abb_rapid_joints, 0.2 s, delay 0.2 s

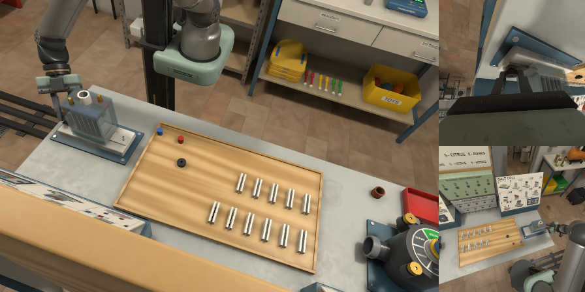R joints 111 45 -33 112 85 64 36, -227 -456 56, 37 -58 -73, 84 54 -1, 27. Torso joints 577. Base. Camera 296 -895 757, -7 59 -81, 95 28 13
MoveAbsJ [110.9,44.8,-32.8,111.6,85.4,64.4,36.1], vmax, fine, tool0;
g_MoveTo 26.8;
Set_torso [576.6];
Set_base [0.0,0.0,0.0];

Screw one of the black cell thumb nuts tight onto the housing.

MoveAbsJ [110.7,44.8,-33.0,111.5,84.7,64.3,36.4], vmax, fine, tool0;
g_MoveTo 41.8;
Set_base [0.1,0.0,0.0];
